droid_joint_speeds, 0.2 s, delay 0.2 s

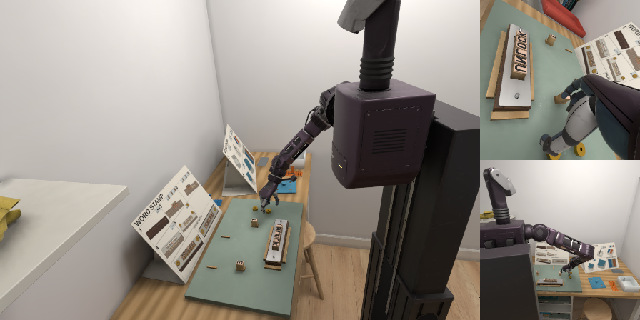R joints -22 65 -22 85 -60 25 99, 281 -367 90, -3 4 -100, 77 63 0, 45, tips 13 0 101, 13 79 102, 5 37 63, -9 34 56, -18 33 50. Torso joints 889. Base. Camera 324 617 835, 6 -89 -45, -99 -1 -11

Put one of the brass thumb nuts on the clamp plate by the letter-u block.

[0.45, -0.17, -0.08, -0.68, -0.07, 0.64, -0.66, 0.44, 0.000, 0.000, 0.000, 0.000, 0.000, 0.000, 0.000, 0.000, 0.000, 0.000, 0.000, 0.000, 0.000, 0.000, 0.000, 0.000, 0.000, 0.000, 0.00]
